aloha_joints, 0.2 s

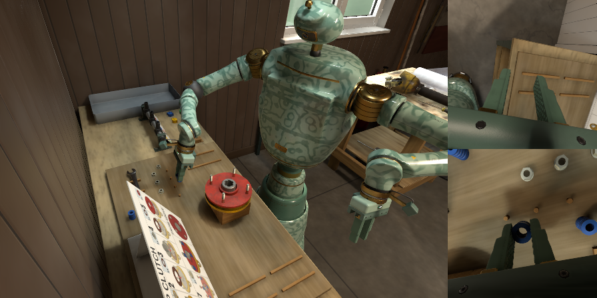R joints 62 40 -71 96 81 -96 -75, 529 -219 96, 27 -2 -96, -38 -92 -8, 21. L joints 82 86 -82 128 96 -95 -36, 399 413 220, 30 15 -94, 91 -35 24, 32. Torso joints 383. Base. Camera 988 414 832, -60 -52 -61, -69 72 5
[1.425, 1.500, -1.430, 2.230, 1.673, -1.661, -0.634, 0.29, 1.086, 0.703, -1.241, 1.668, 1.416, -1.680, -1.314, 0.19, 0.383, 0.000, 0.000, 0.000]

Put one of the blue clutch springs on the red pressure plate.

[1.424, 1.500, -1.430, 2.230, 1.673, -1.660, -0.635, 0.29, 1.183, 0.610, -1.261, 1.612, 1.646, -1.894, -0.743, 0.09, 0.383, 0.000, 0.000, 0.000]
